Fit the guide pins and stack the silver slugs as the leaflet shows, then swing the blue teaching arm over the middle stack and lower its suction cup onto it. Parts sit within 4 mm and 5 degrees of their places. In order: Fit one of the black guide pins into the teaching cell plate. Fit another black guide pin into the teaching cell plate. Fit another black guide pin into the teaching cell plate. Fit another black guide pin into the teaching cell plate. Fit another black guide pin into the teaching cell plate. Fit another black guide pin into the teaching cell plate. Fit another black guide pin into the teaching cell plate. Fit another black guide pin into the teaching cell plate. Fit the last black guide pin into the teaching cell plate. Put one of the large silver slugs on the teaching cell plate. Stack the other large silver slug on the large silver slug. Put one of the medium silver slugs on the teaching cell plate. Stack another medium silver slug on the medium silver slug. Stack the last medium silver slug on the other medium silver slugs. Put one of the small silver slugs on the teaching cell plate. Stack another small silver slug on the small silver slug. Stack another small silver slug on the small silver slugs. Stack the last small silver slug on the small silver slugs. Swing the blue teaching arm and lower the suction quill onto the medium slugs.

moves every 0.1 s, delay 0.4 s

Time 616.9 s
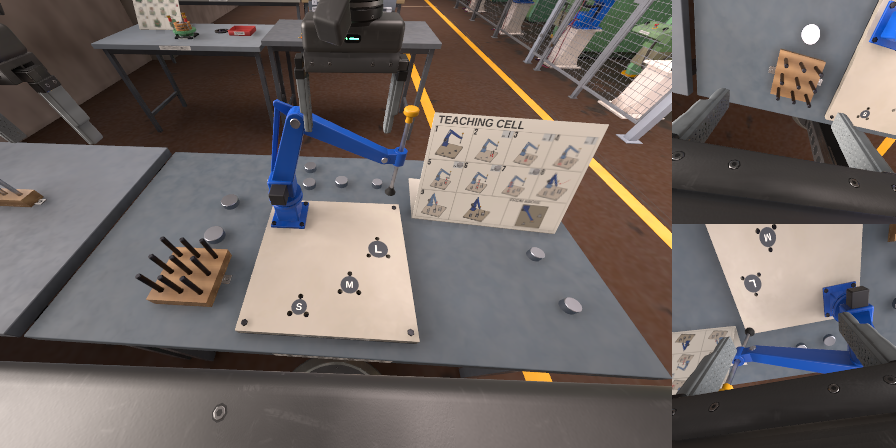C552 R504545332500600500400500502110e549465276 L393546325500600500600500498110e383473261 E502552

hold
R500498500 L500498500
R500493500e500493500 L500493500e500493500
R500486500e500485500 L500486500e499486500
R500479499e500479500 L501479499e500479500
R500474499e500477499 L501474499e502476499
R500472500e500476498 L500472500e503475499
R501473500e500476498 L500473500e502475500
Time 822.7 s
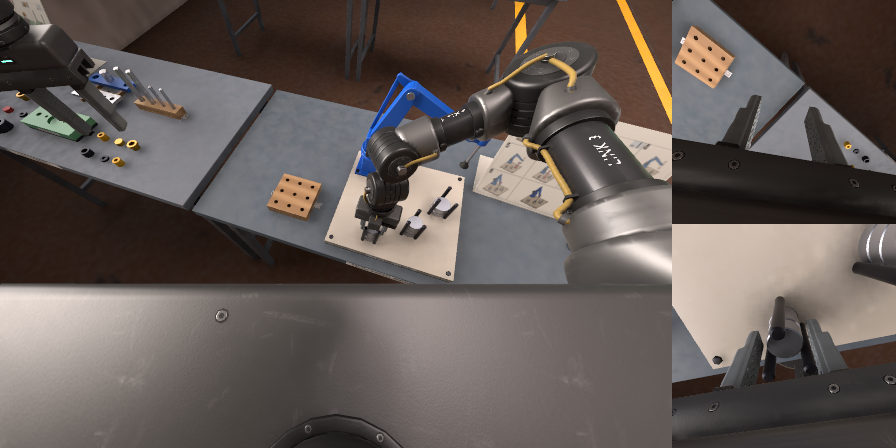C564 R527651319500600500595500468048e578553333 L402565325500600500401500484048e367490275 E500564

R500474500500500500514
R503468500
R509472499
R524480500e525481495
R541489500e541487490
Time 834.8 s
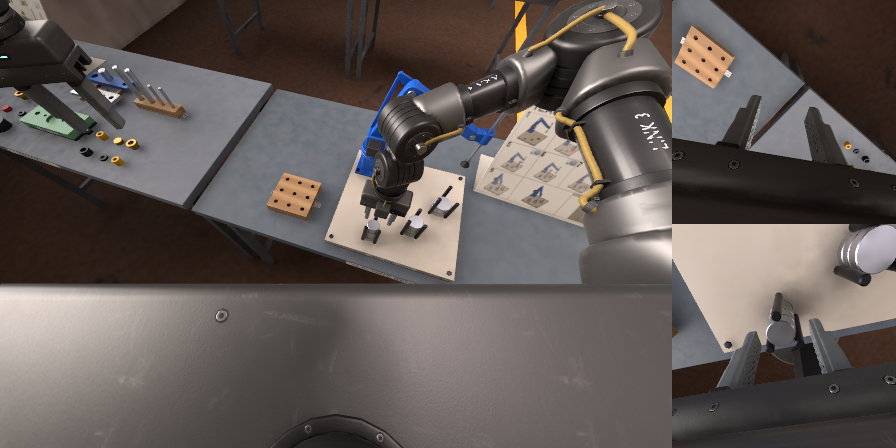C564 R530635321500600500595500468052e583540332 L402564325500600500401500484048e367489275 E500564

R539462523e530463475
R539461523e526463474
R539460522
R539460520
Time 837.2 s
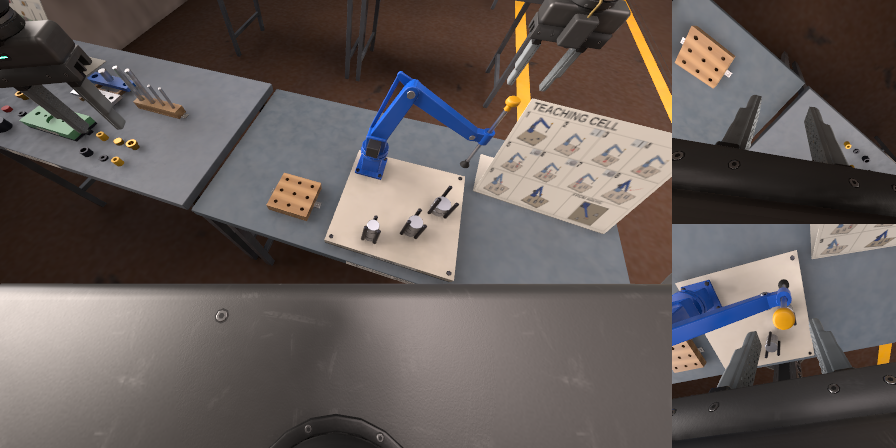C564 R598572366500600500595500468052e611495306 L402564325500600500401500484048e367489275 E500564

hold
hold
R500500500500500500460
R500501500500500500460
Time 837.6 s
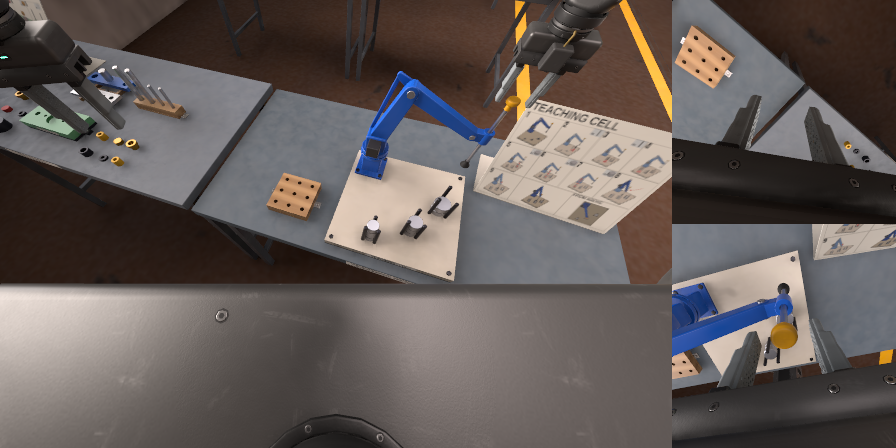C564 R598582366500600500595500468052e614500307 L402564325500600500401500484048e367489275 E500564

R500501500500500500460
R500500500500500500464
hold
hold
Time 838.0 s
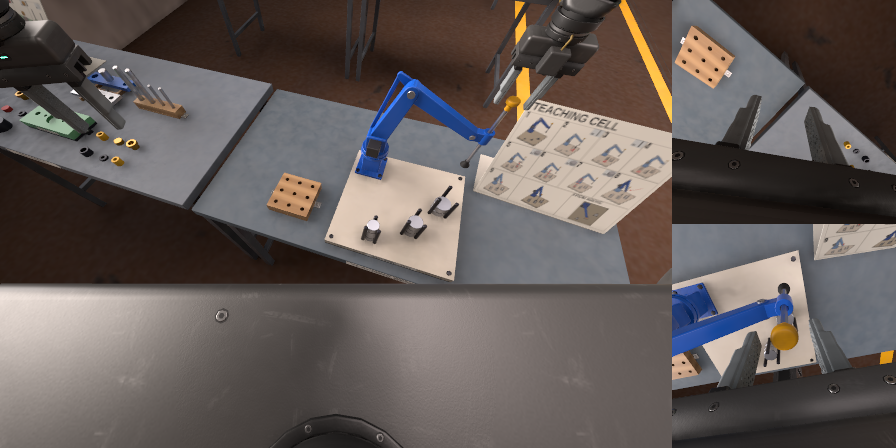C564 R598582366500600500595500468050e614501308 L402564325500600500401500484048e367490275 E500564

hold
hold
R496500491500504500500
R492500481500508500500
R488500472500512500500
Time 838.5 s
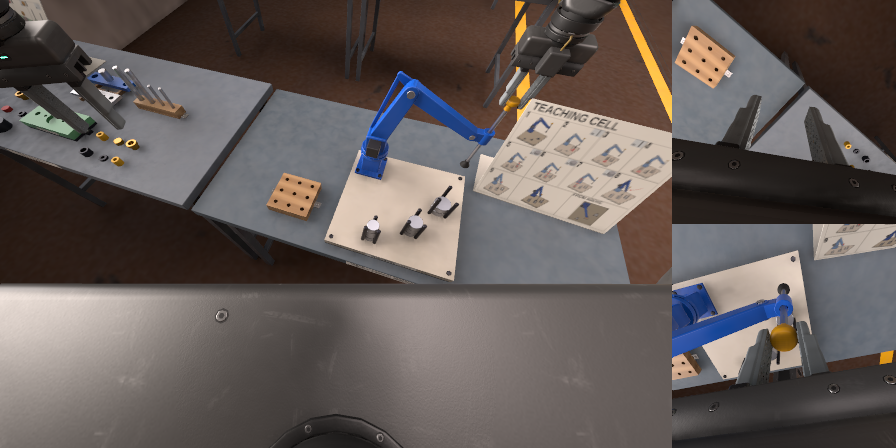C564 R598583366500600500595500468027e614501308 L402564325500600500401500484048e367489275 E500564

R485500468500513501500
R482500468500514501500e514498486
R480500469500514501500
R478500470499513501500
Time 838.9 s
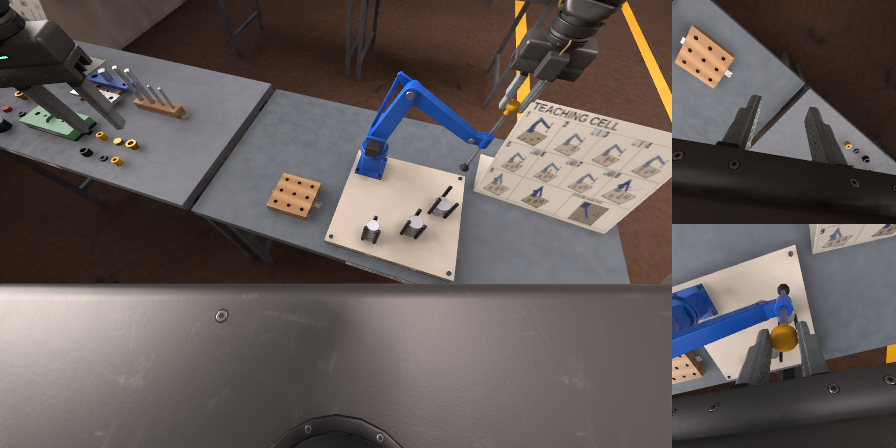C564 R596583362501600500592499461027e617501305 L402564325500600500401500484048e367489274 E500564

R477500471499513501500
R475500473499513501500
R474500474499514501500
R472500475500514501500
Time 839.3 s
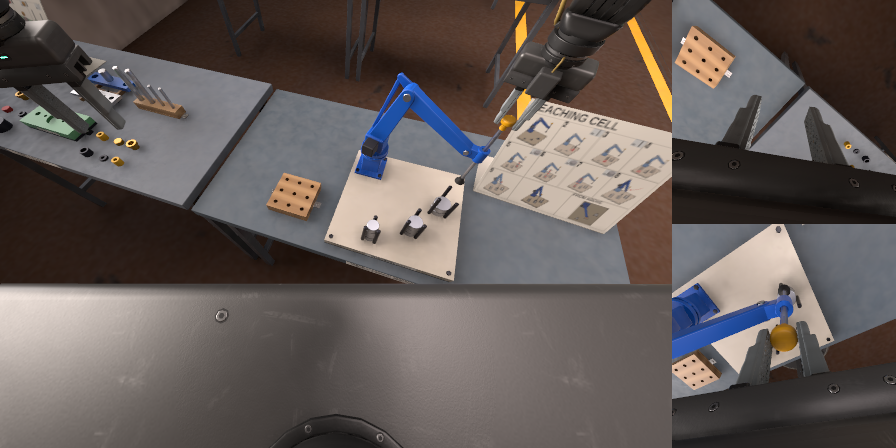C564 R589583349501600501582500443027e623500300 L402564325500600500401500484048e367489275 E500564

R471500477500514501500e493494502
R470500478500513501500
R469500480499513501500
R468500482499513501500
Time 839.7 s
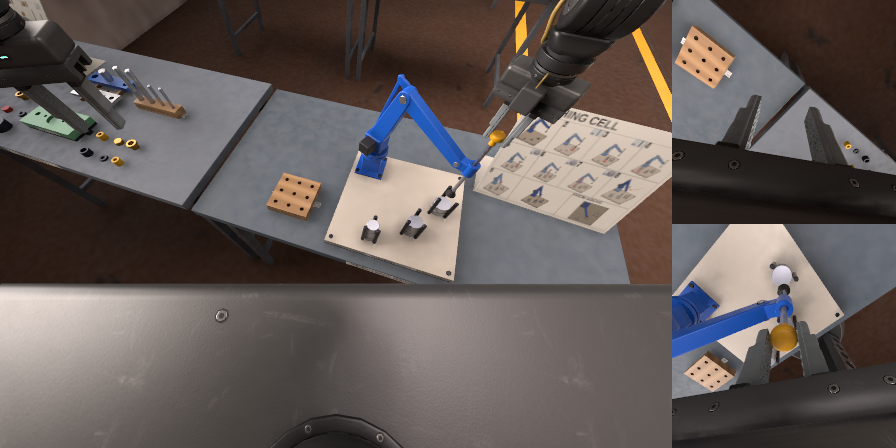C564 R580583338500600500569500427027e624500298 L402564325500600500401500484048e367489275 E500564

R468500484500513500500
R471500487500512500500
R476500491500509501500
R486500496499505501500
